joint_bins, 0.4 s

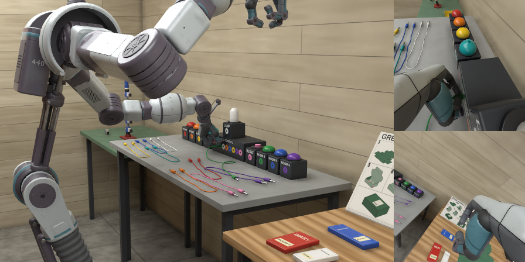R joints 7 82 50 120 88 -99 24, 451 -526 592, 0 0 -100, 100 0 0, 10, tips 24 37 133, 26 80 135, 9 54 93. L joints 53 35 -30 66 26 -77 120, 860 461 37, 47 -34 -81, 10 -90 43, 0, tips 22 -46 133, 27 -72 136, 8 -55 79. Torso joints 541. Base. Camera -356 -1677 553, 45 88 -17, 89 -46 -1

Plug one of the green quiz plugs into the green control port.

129 127 129 129 128 127 128 21 128 128 128 128 128 128 128 128 128 124 131 129 135 128 126 130 0 127 130 130 128 126 130 128 128 128 128 128 128 128
